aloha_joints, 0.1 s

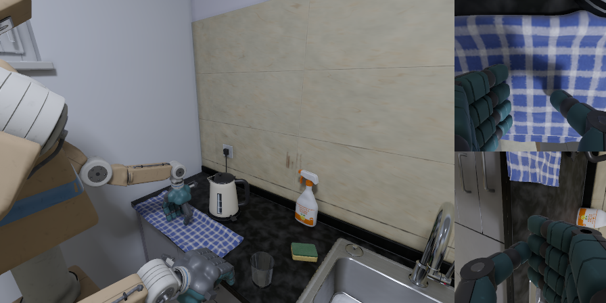R joints -39 6 118 20 -32 -10, 332 -315 919, 76 0 -65, 64 -9 76, 0, tips 0 -12 179, 43 7 183, 14 7 183, -14 7 183, -43 7 183. L joints 36 -8 45 -6 -79 97, 553 98 834, 1 4 -100, -14 -99 -4, 59, tips 0 44 180, 43 -41 183, 14 -41 183, -14 -41 183, -43 -41 183. Torso joints 724. Camera -59 -652 1515, 76 55 -34, 58 -81 -3
[0.621, -0.135, 0.787, -0.102, -1.377, 1.698, 0.38, 0.000, 0.044, 0.180, 0.043, -0.041, 0.183, 0.014, -0.041, 0.183, -0.014, -0.041, 0.183, -0.043, -0.041, 0.183, -0.680, 0.109, 2.060, 0.357, -0.553, -0.179, 0.00, 0.000, -0.012, 0.179, 0.043, 0.007, 0.183, 0.014, 0.007, 0.183, -0.014, 0.007, 0.183, -0.043, 0.007, 0.183, 0.724]

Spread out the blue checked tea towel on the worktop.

[0.634, -0.132, 0.736, -0.097, -1.335, 1.704, 0.38, 0.000, 0.045, 0.180, 0.043, -0.042, 0.184, 0.014, -0.041, 0.183, -0.014, -0.041, 0.183, -0.043, -0.042, 0.184, -0.679, 0.109, 2.060, 0.357, -0.553, -0.179, 0.00, 0.000, -0.011, 0.179, 0.043, 0.005, 0.184, 0.014, 0.006, 0.183, -0.014, 0.006, 0.183, -0.043, 0.005, 0.184, 0.724]
